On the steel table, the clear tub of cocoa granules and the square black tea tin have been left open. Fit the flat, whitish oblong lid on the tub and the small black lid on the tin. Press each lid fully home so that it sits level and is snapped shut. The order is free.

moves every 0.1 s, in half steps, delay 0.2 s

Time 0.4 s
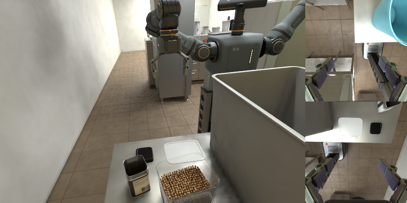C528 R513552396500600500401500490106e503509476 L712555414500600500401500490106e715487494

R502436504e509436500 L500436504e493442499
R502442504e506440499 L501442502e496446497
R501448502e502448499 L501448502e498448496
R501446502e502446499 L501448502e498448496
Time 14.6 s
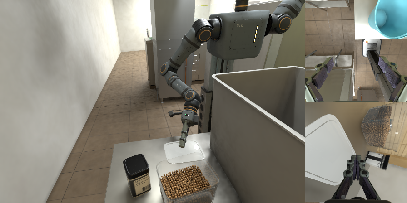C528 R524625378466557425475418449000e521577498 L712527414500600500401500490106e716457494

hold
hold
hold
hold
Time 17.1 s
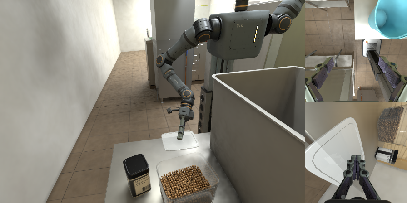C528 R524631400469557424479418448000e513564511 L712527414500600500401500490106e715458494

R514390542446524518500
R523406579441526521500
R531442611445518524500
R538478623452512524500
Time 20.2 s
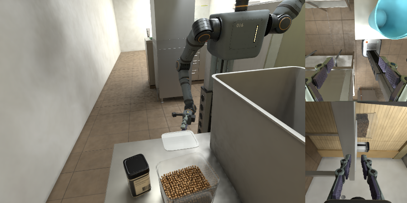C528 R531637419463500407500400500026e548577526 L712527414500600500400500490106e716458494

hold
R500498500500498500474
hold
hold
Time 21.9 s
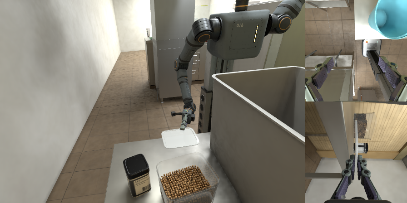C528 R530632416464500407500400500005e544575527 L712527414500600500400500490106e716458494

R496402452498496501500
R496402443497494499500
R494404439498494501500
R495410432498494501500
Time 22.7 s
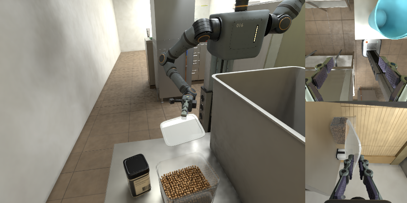C528 R528601398470501405500400499012e517563518 L712527414500600500400500490106e716458494

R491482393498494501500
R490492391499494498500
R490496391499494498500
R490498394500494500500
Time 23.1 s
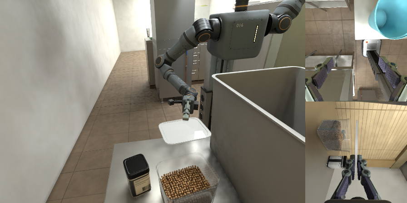C528 R527594380473500404501400500003e513567505 L712527414500600500400500490106e716458494

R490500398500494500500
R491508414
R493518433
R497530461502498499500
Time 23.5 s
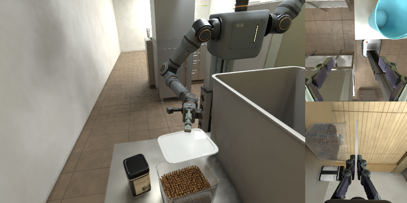C528 R525594360476499403501400501003e520577493 L712527414500600500400500490106e716458494

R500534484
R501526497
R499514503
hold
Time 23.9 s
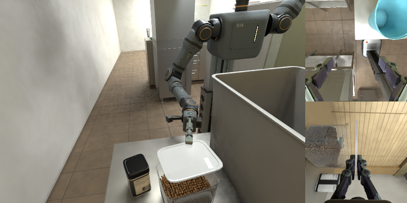C528 R524598351478500403500400500003e526583486 L712527414500600500400500490106e716458494

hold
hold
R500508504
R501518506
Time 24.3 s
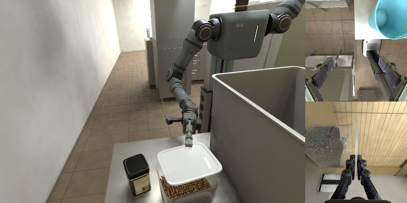C528 R524600351478500402500400500003e527583486 L712527414500600500401500490106e716458494

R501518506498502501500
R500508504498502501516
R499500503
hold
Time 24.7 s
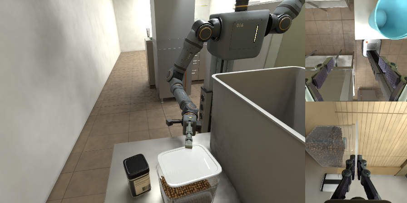C528 R524602352478500403500400500003e529584486 L712527414500600500401500490106e716458494

hold
R501498506
R504498523
R507496542
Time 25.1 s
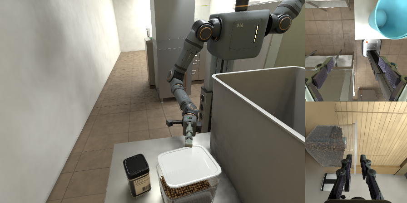C528 R524603352477499403500400501022e529584486 L712527414500600500400500490106e716458494

R507482546
R504470537500500500500
R500470512
R496482489
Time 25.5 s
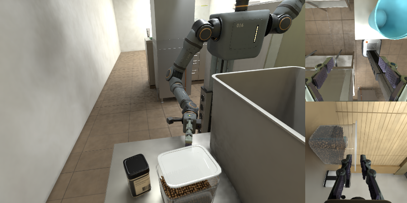C528 R525602357477500403500400500022e527583491 L712527414500600500400500490106e716458494

R494492476
R493496474
R490498478
R491498480
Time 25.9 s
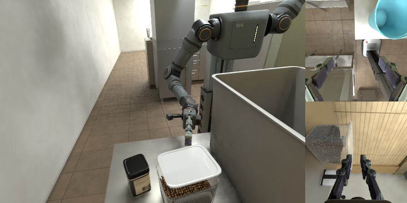C528 R524599357477500403500400500022e525581490 L712527414500600500401500490106e716458494

R491498480
R492498482
R495498487
hold
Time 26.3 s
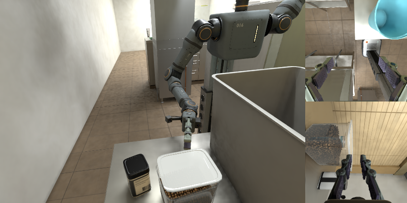C528 R523599352477500403500400500022e525582487 L712527414500600500400500490106e716458494

hold
hold
hold
hold
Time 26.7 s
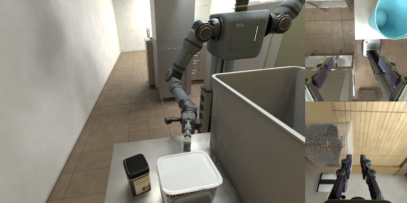C528 R522599350477500403500400500022e526583485 L712527414500600500401500490106e716458494

hold
hold
R501496502
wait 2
R499498503
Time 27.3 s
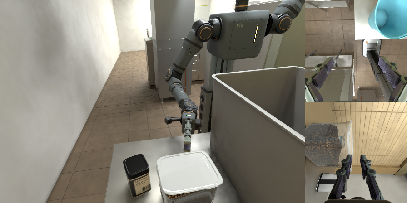C528 R522598350477500403500400500022e526583485 L712527414500600500401500490106e716458494

hold
R499494503
R503470505500498500500
R507444505498496505500
R526426488495484521500
R543426467493472538500
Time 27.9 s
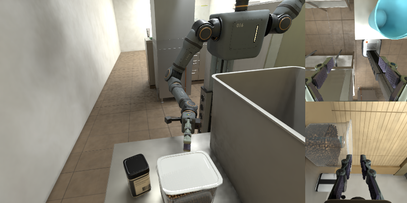C528 R522597351477500403500400500022e525582485 L712527414500600500400500490106e716458494

R557436455494462551500
R561448453495460557500
R558462457499462560500
R552472462501464561500
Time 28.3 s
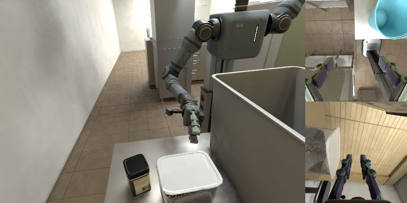C528 R528585346491494401518402504022e520579482 L712527414500600500401500490106e716458494

R543482467505466563500
R535492472508468564500
R522504474512472564500
R510512476515476565500
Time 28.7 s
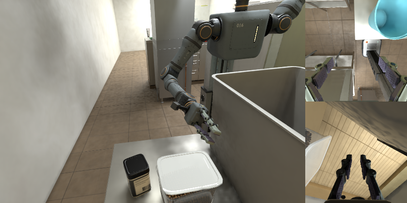C528 R538580338515496401551415511022e519577475 L712527414500600500400500490106e716458494

R492520477518480566500
R478522480520482566500
R461524483523488567500
R447524486525492566500
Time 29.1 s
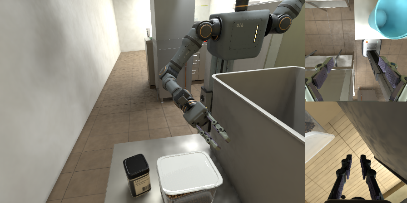C528 R540581333529514405578439515022e517574469 L712527414500600500400500490106e716458494

R429524491528498564500
R417522495529502562540
R418520500527504554540
R427524504522506545540
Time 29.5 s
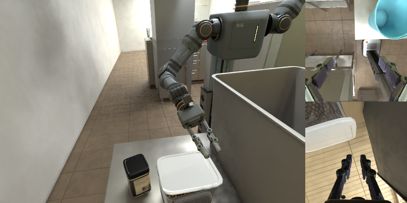C528 R532586330524539411595472514022e515570462 L712527414500600500400500490106e716458494

R452532504515504528540
R476540502508502514540
R495532503503502505540
R499516503
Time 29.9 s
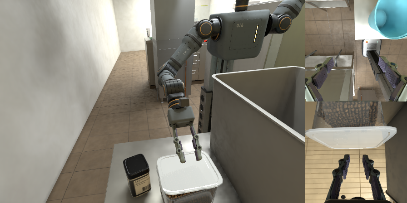C528 R519591330509556418600498509040e515568458 L712527414500600500400500490106e716458495

hold
hold
hold
hold
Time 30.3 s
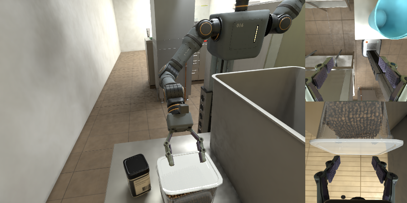C528 R518595330507558418600500508080e516570458 L712527414500600500400500490106e716458495

hold
R501510502
R501522502499500498500
R501528502499498498500
R499522503
R498512501500492500500
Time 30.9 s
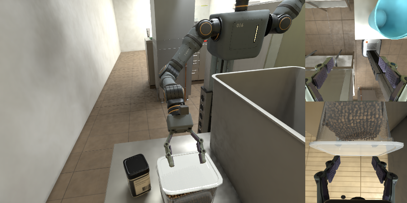C528 R518597330507557418600500508080e517570458 L712527414500600500400500490106e716458494

R496512500502488499500
R494512497503484501500
R493512495503484501500
R491512496503488501500
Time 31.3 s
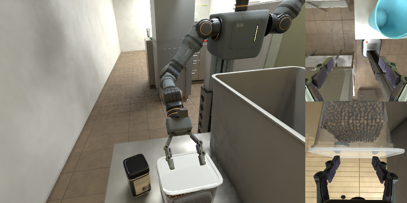C528 R518599330510556418599500512080e517571458 L712527414500600500400500490106e716458494

R491512496502492499500
R490514494
R490516494503496501500
R491518496
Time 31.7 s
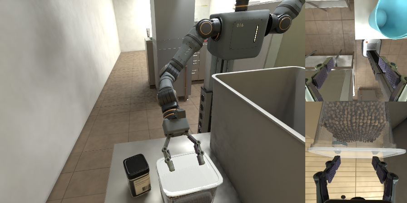C528 R517599329516556419598500519080e517569456 L712527414500600500401500490106e716458494

R495522498
R496524500
hold
hold
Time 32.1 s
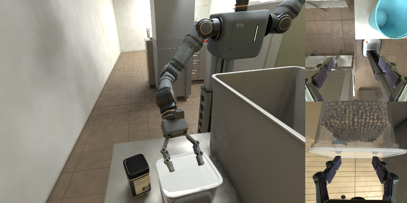C528 R517599329518556419598500521081e517569455 L712527414500600500401500490106e716457494

R493520499505496502500
R492518498505492502500
R489518497504488503500
R489518497504486503500
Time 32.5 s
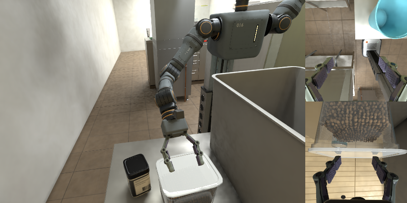C528 R517599329518556419598500521081e517569455 L712527414500600500401500490106e716457494

R487518498
R487518498504492503500
R487518498
R486518499
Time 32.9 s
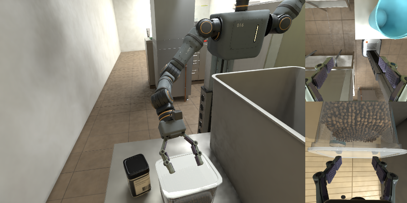C528 R516599328524556421596499528081e517568453 L713527414500600500401500490106e716458494

hold
R488520500
R491522500
R492524502
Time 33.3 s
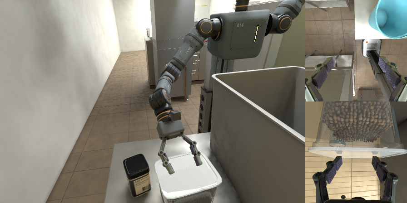C528 R515599328525556421596499530080e518567452 L713527414500600500401500490106e716458494

hold
hold
R496504502
R500482504
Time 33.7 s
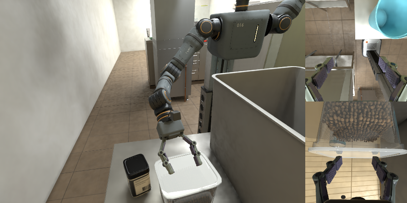C528 R515599328525556421596499530080e518568451 L713527414500600500400500490106e716457494

R497448511
R493410520
R489384538
R490392544
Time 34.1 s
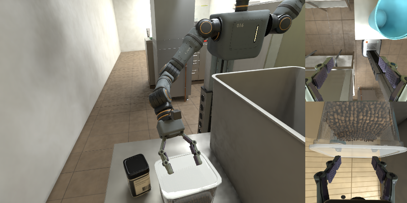C528 R515596328524557422596499529080e516567453 L712527413500600500400500490106e716458494

R495432532
R499472514 L501500502
hold
hold
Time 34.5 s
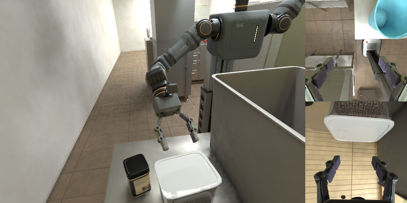C528 R513579334524557422596500529080e506557459 L712527414500600500400500490106e716458495

R500498500 L501500502
hold
L502498508
hold
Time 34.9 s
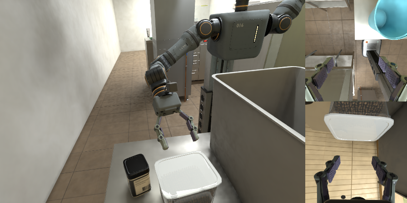C528 R513579333524558422596500530080e506557459 L712527413500600500401500490106e716458494

hold
hold
hold
hold
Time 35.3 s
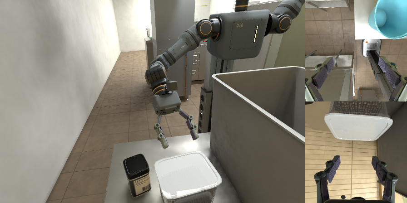C528 R513579334524558422595500530080e506557459 L712527414500600500400500490106e716458494

hold
hold
hold
hold
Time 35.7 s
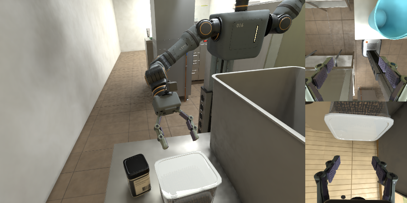C528 R513579333524558422595500530080e506557459 L712527414500600500400500490106e716458494

hold
hold
hold
hold
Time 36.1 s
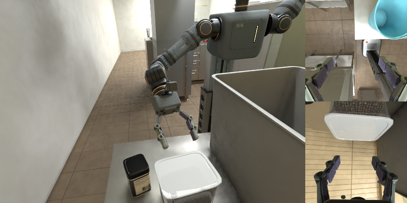C528 R513579333524558422595500530080e506557459 L712527414500600500400500490106e716458494

done
